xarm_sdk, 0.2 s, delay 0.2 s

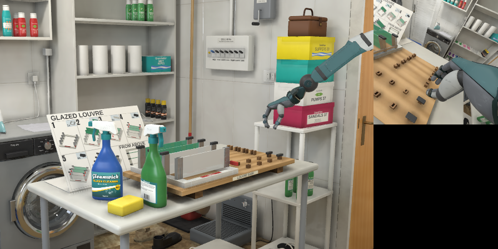R 348 -500 184, 34 -2 -94, 7 -100 5, 24, tips 15 27 124, 22 66 125, 4 67 125. Base. Camera 1960 686 520, -68 -72 -17, -73 68 1
arm.set_servo_cartesian([348.2, -500.1, 184.4, 177.0, -19.6, 5.2])
arm.set_gripper_position(212)
arm.move_thumb(15.4, 27.2, 124.3)
arm.move_index(21.7, 65.9, 124.9)
arm.move_middle(3.9, 66.5, 125.3)
base.move(0.0, 0.0, 0.0)

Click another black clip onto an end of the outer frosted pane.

arm.set_servo_cartesian([353.6, -499.1, 137.9, 177.0, -20.0, 5.3])
arm.set_gripper_position(211)
arm.move_thumb(15.4, 27.4, 124.3)
arm.move_index(21.7, 65.8, 124.8)
